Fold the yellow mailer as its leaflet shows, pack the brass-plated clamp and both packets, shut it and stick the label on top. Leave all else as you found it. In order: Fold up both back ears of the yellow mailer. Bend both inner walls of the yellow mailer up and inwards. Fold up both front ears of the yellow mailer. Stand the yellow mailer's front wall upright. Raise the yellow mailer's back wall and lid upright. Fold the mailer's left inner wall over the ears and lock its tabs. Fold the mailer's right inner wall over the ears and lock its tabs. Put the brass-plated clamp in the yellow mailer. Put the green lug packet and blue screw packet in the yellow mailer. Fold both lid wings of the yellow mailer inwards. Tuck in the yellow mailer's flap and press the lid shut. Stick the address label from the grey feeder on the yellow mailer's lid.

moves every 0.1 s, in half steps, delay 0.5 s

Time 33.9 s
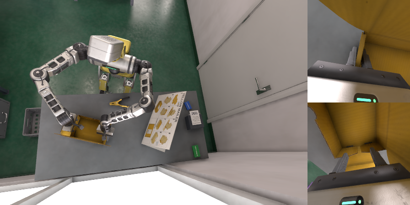C570 R418801290500600499483499402066e377745349 L470816268499588452403510521025e533738315

L498534495496498498494
hold
hold
hold
hold
L504532493
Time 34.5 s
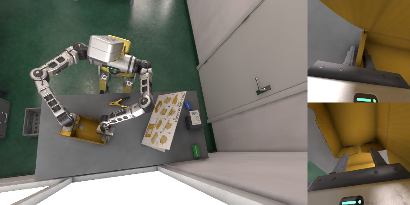C570 R418801290500600499483499402066e377745349 L471817268500588453403511521025e532738314

L503518495
L503502495496498498516e494488503
L500490500497498510500e516488504
L497480505500498522500e538492504
L497486505502498519500
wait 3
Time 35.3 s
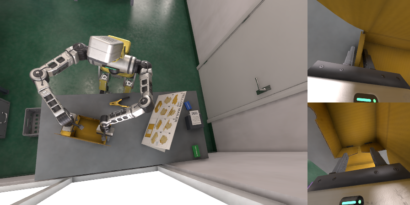C570 R418801290500600499483499402066e377745349 L470816268499589454403510521036e532737315

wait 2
L498498495496502487494
L497498492495502475484
L497504492497502480500
L503512490499500493492
L502514492
